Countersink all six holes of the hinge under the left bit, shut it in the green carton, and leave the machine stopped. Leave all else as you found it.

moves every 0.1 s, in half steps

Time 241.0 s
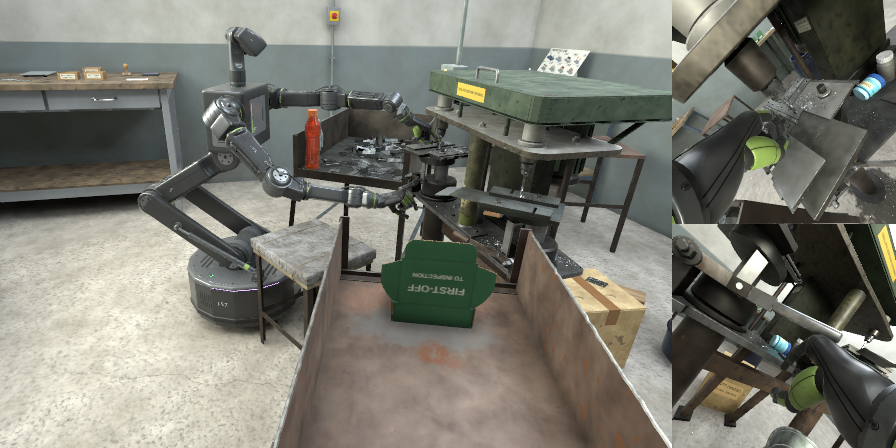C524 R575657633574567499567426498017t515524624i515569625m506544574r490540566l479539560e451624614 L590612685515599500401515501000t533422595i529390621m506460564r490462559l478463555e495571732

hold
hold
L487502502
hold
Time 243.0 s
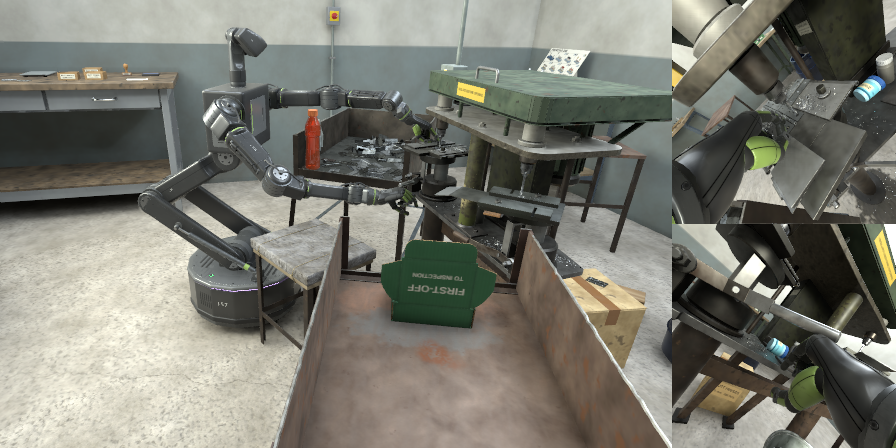C524 R575654633575566499566425499017t515524624i515569625m506544574r490540566l479539560e451622612 L590610685515599500401515501000t533422595i529392622m506460564r490462559l478463555e495570733

R502470500 L489504504
R502480500 L489506504
R502490500 L489508504
R500502500i500499501 L489512502i501503501
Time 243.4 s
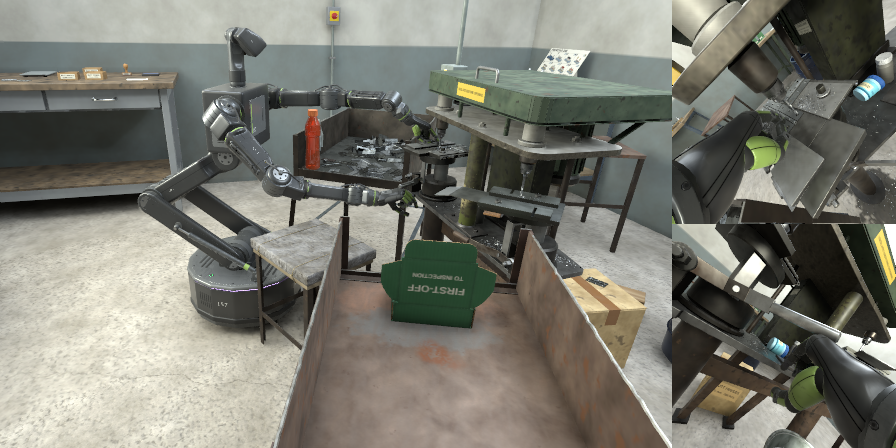C524 R575655633575566499566425498017t515524624i515569625m506544574r490540566l479539560e451623613 L589611685515599500401515501000t533422595i529391622m506460564r490462559l478463555e495571733

R500506500 L491514503
R500504500i499500500 L491512503
R500496502i500500499 L491508503
R500490502 L491506503i500503501
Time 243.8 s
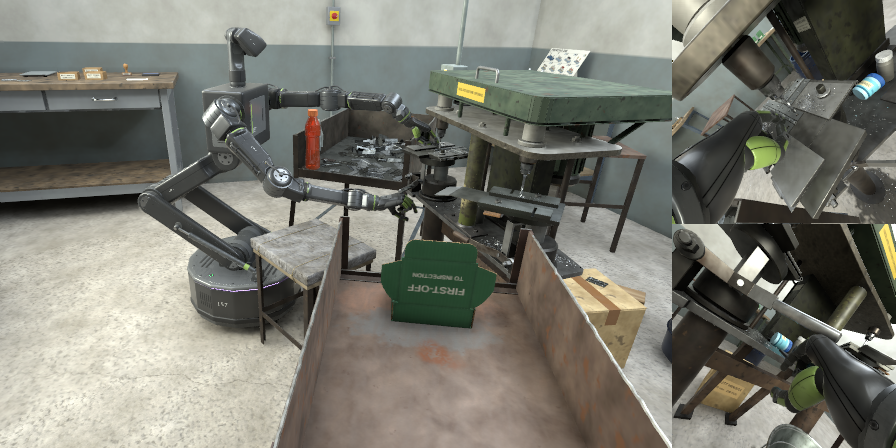C524 R575660632574567499567426498016t515524624i515568625m506544574r490540566l479539560e451625615 L590612685515599500401515501000t533422595i529391622m506460564r490462559l478463555e495571733

hold
hold
hold
hold
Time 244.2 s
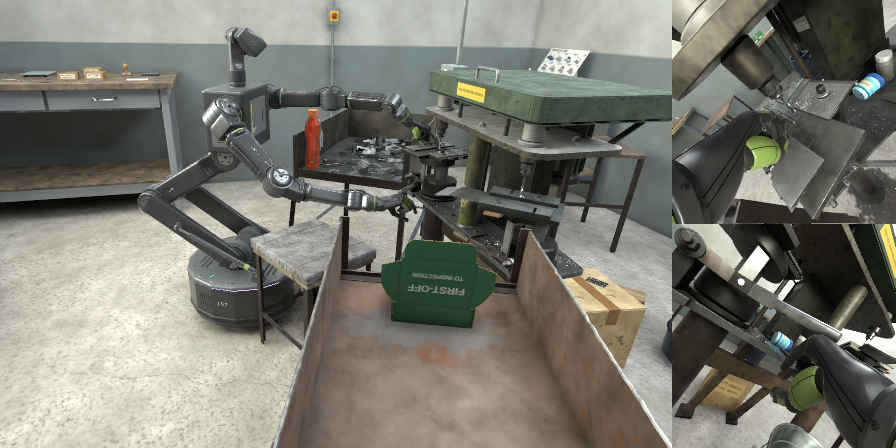C524 R575660632574567499567426498017t515524624i515568625m506544574r490540566l479539560e451625616 L590613685515599500401515501000t533422595i528391622m506460564r490462559l478463555e495572732

hold
Li501502501
hold
hold
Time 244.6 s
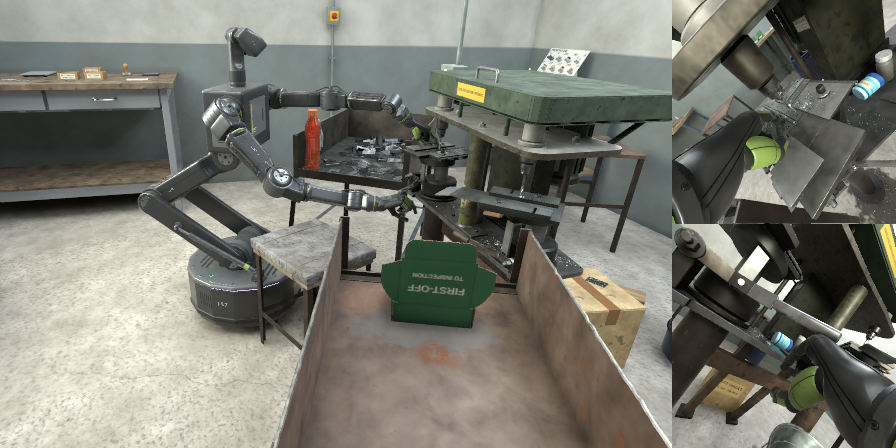C524 R575660633574567499567426498017t515524624i515568625m506544574r490540566l479539560e451625616 L589613685515599500401515501000t533422595i528390622m506460564r490462559l478463555e495572732

Li501502500
hold
hold
Li501503501
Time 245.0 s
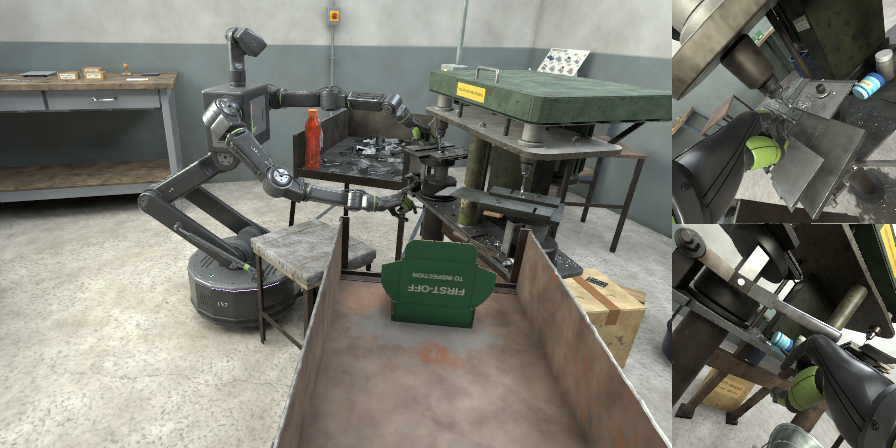C524 R575660633574567499567426498017t515524624i515568625m506544574r490540566l479539560e451625616 L590613685515599500401515501000t533422595i529390621m506460564r490462559l478463555e495572732

hold
Li501504501
hold
Li501504502
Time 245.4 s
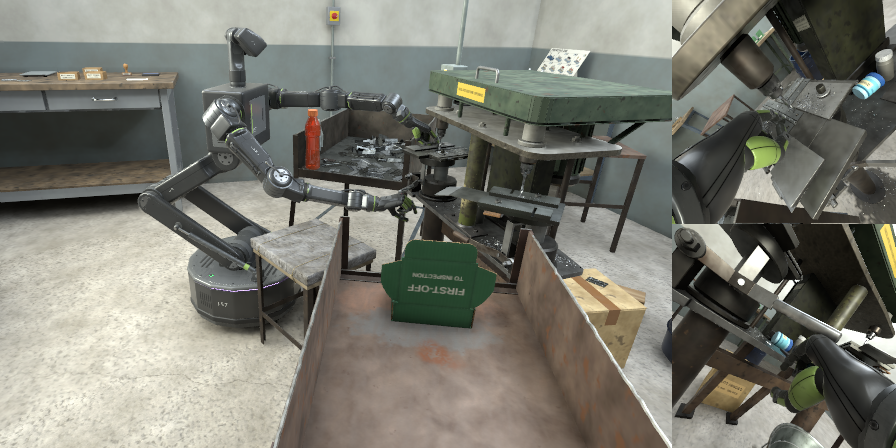C524 R575660633574567499567426498017t515524624i515568625m506544574r490540566l479539560e451625616 L590613685515599500401515501000t533422595i529391621m506460564r490462559l478463555e495572732

Li501504502
hold
Li501503501
hold
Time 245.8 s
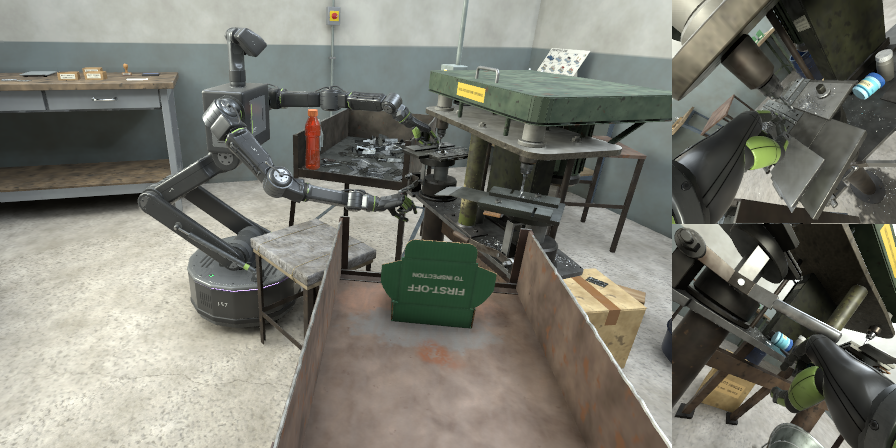C524 R575660633574567499567426498017t515524624i515568625m506544574r490540566l479539560e451625616 L590613685515599500401515501000t533422595i529391621m506460564r490462559l478463555e495572732

Li501502501
hold
hold
hold
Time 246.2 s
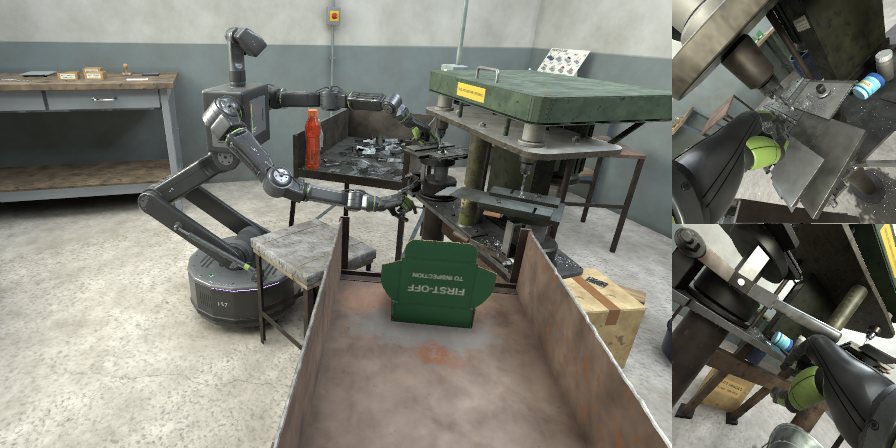C524 R575660632574567499567426498017t515524624i515568625m506544574r490540566l479539560e451625616 L590613685515599500401515501000t533422595i529390621m506460564r490462559l478463555e495572732

hold
Li500502501
hold
hold
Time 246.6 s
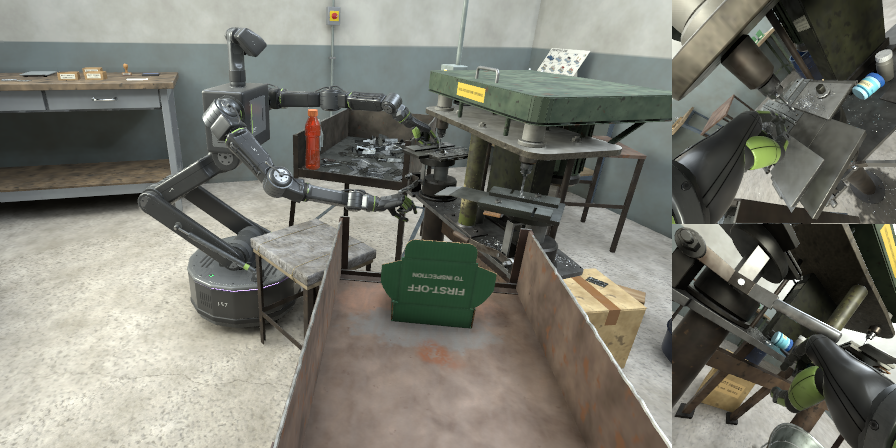C524 R575660632574567499567426498017t515524624i515568625m506544574r490540566l479539560e451625616 L589613685515599500401515501000t533422595i529390622m506460564r490462559l478463555e495572732

hold
hold
Li501502501
hold
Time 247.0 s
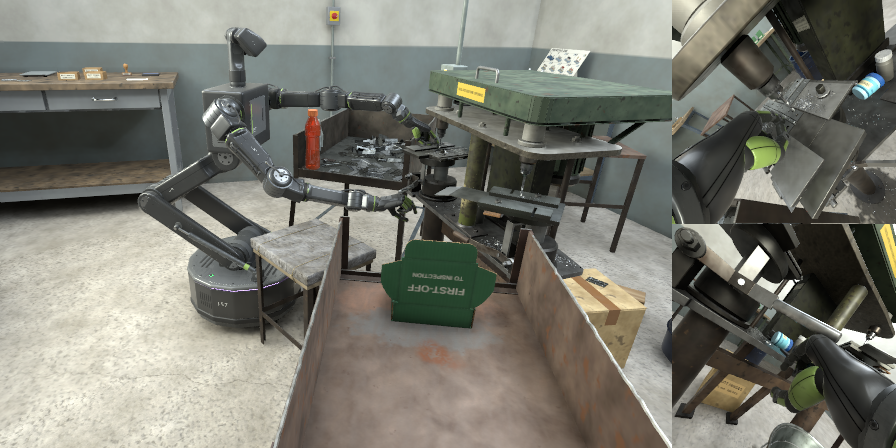C524 R575660632574567499567426498017t515524624i515568625m506544574r490540566l479539560e451625616 L589613685515599500401515501000t533422595i528390622m506460564r490462559l478463555e495572732

hold
hold
Li501501500
hold
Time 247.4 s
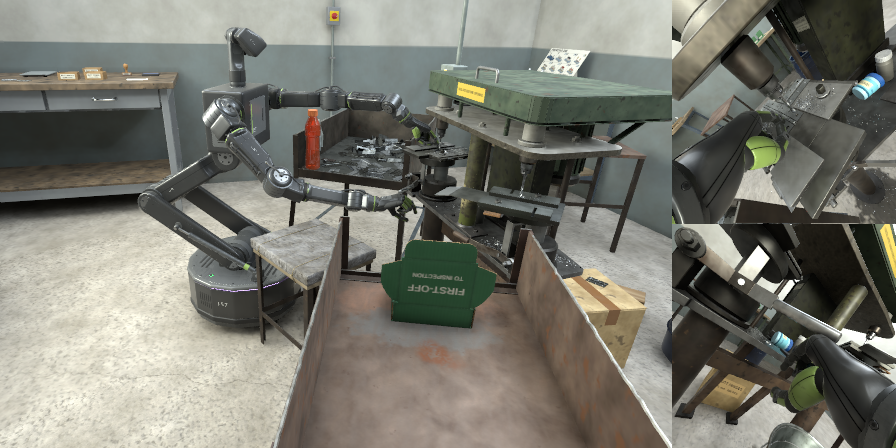C524 R575660632574567499567426498017t515524624i515568625m506544574r490540566l479539560e451625616 L589613685515599500401515501000t533422595i528390622m506460564r490462559l478463555e495572733

hold
Li502502500
hold
hold
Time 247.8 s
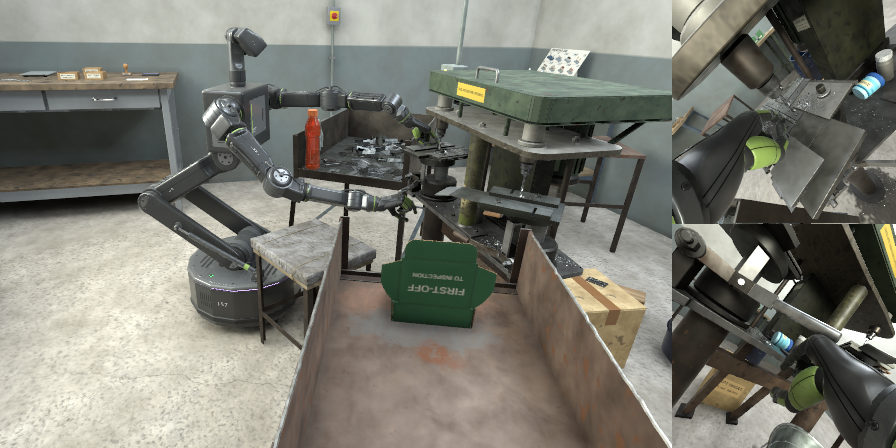C524 R575660633574567499567426498017t515524624i515568625m506544574r490540566l479539560e451625616 L590613685515599500401515501000t533422595i529390621m506460564r490462559l478463555e495572732

Li501502501
L492500501i500503501
hold
L490500500
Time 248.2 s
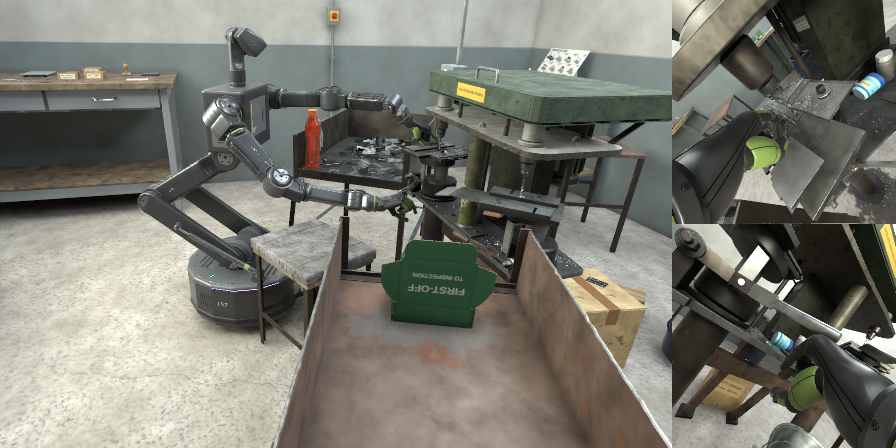C524 R575660633574567499567426498017t515524624i515568625m506544574r490540566l479539560e451625616 L590613685515599500401515501000t533422595i529391621m506460564r490462559l478463555e495572731

Li501501501
hold
L489500504i501503502
Li501502501
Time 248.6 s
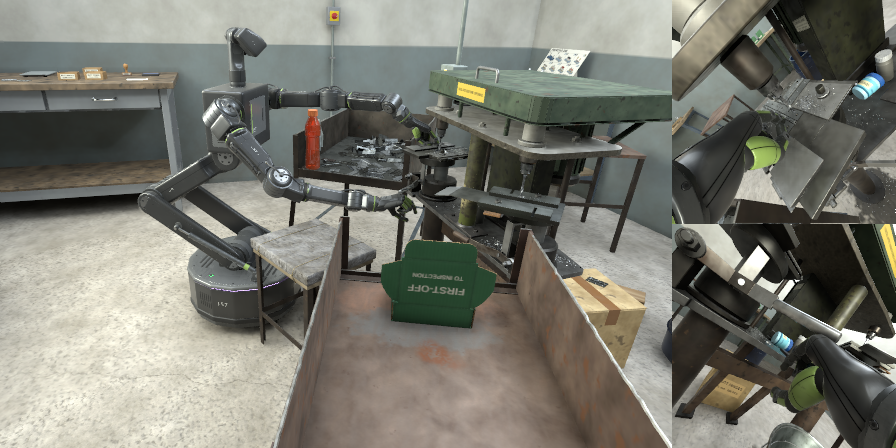C524 R575660633574567499567426498017t515524624i515568625m506544574r490540566l479539560e451625616 L589613685515599500401515501000t533422595i529390621m506460564r490462559l478463555e495572732

hold
hold
hold
hold
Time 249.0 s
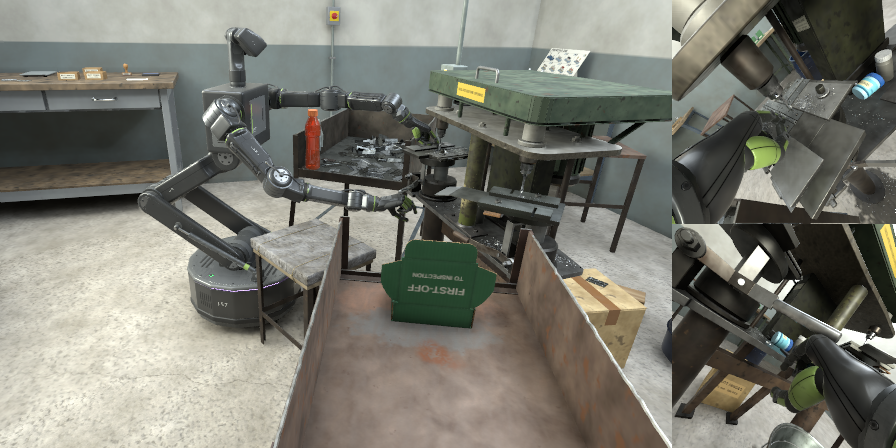C524 R575660632574567499567426498017t515524624i515568625m506544574r490540566l479539560e451625616 L589613685515599500401515501000t533422595i529390621m506460564r490462559l478463555e495572732

hold
hold
hold
Li501503501
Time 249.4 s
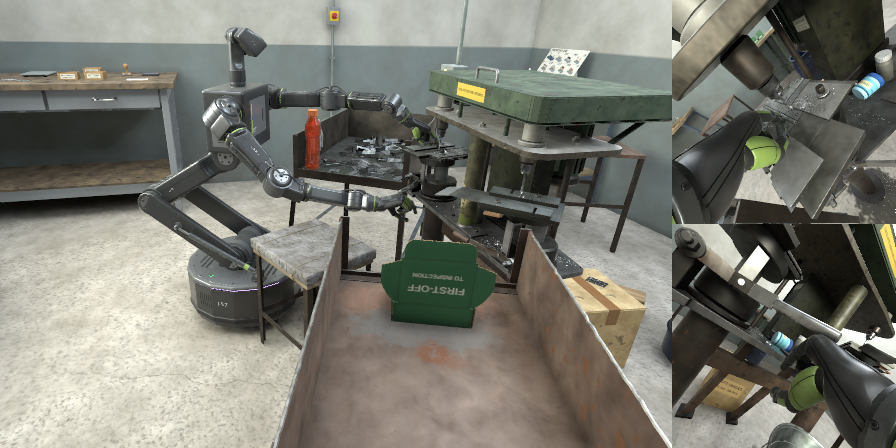C524 R575660632574567499567426498017t515524624i515568625m506544574r490540566l479539560e451625616 L589613685515599500401515501000t533422595i529390621m506460564r490462559l478463555e495572732

hold
hold
hold
hold
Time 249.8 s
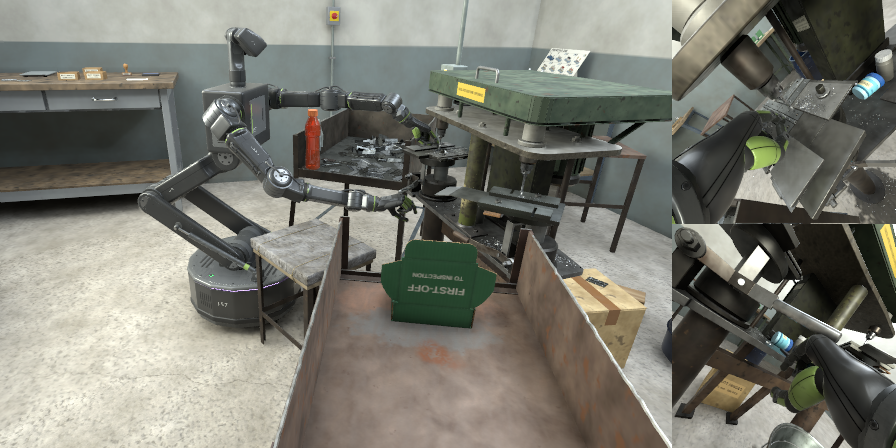C524 R575660633574567499567426498017t515524624i515568625m506544574r490540566l479539560e451625616 L589613685515599500401515501000t533422595i529390621m506460564r490462559l478463555e495572732

hold
hold
hold
hold
